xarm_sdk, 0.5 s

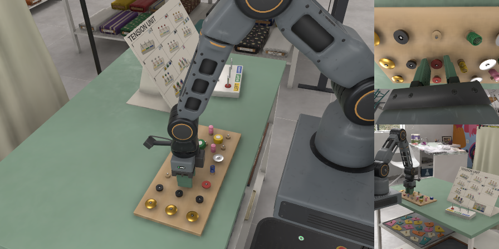R 419 128 32, 0 1 -100, 21 -98 0, 32. Base. Camera 153 664 701, 33 -70 -63, -92 -40 -4
arm.set_servo_cartesian([418.5, 128.1, 32.0, -179.8, -0.3, 12.3])
arm.set_gripper_position(285)
base.move(0.0, 0.0, 0.0)

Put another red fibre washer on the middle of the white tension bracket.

arm.set_servo_cartesian([418.5, 128.1, 31.9, -179.8, -0.3, 12.3])
arm.set_gripper_position(150)
base.move(0.1, 0.0, 0.0)
